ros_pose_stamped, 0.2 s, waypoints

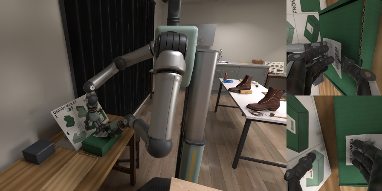R 554 -33 91, 7 -1 -100, -96 27 -7, 76, tips 0 -48 145, 23 46 146, 0 46 146, -23 46 146. L 433 0 102, 72 -33 -61, -56 26 -79, 7, tips 0 17 146, 23 -20 147, 0 -7 144, -23 -20 147. Base. Camera 115 808 688, 9 -93 -36, -99 -11 1
right_pose: {position: {x: 0.5537, y: -0.0326, z: 0.0908}, orientation: {x: -0.604, y: 0.796, z: -0.027, w: 0.026}}
right_gripper: {position: 0.0759}
right_thumb: {thumb_x: 0.0000, thumb_y: -0.0481, thumb_z: 0.1448}
right_index: {index_x: 0.0230, index_y: 0.0455, index_z: 0.1460}
right_middle: {middle_x: 0.0000, middle_y: 0.0455, middle_z: 0.1462}
right_ring: {ring_x: -0.0230, ring_y: 0.0456, ring_z: 0.1462}
left_pose: {position: {x: 0.4331, y: 0.0001, z: 0.1020}, orientation: {x: -0.484, y: 0.756, z: -0.369, w: 0.239}}
left_gripper: {position: 0.0069}
left_thumb: {thumb_x: 0.0000, thumb_y: 0.0174, thumb_z: 0.1465}
left_index: {index_x: 0.0230, index_y: -0.0200, index_z: 0.1468}
left_middle: {middle_x: 0.0000, middle_y: -0.0072, middle_z: 0.1444}
left_ring: {ring_x: -0.0230, ring_y: -0.0196, ring_z: 0.1468}
base: {forward: 0.0000, left: 0.0000, turn_left: 0.000}

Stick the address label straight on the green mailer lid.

right_pose: {position: {x: 0.5536, y: -0.0341, z: 0.0833}, orientation: {x: -0.603, y: 0.796, z: -0.035, w: 0.034}}
right_gripper: {position: 0.0772}
right_thumb: {thumb_x: 0.0000, thumb_y: -0.0475, thumb_z: 0.1448}
right_index: {index_x: 0.0230, index_y: 0.0473, index_z: 0.1469}
right_middle: {middle_x: 0.0000, middle_y: 0.0473, middle_z: 0.1471}
right_ring: {ring_x: -0.0230, ring_y: 0.0459, ring_z: 0.1467}
left_pose: {position: {x: 0.4327, y: 0.0002, z: 0.1022}, orientation: {x: -0.484, y: 0.757, z: -0.368, w: 0.239}}
left_gripper: {position: 0.0262}
left_thumb: {thumb_x: 0.0000, thumb_y: 0.0284, thumb_z: 0.1425}
left_index: {index_x: 0.0230, index_y: -0.0198, index_z: 0.1467}
left_middle: {middle_x: 0.0000, middle_y: -0.0182, middle_z: 0.1454}
left_ring: {ring_x: -0.0230, ring_y: -0.0197, ring_z: 0.1468}
base: {forward: -0.0001, left: -0.0001, turn_left: 0.000}
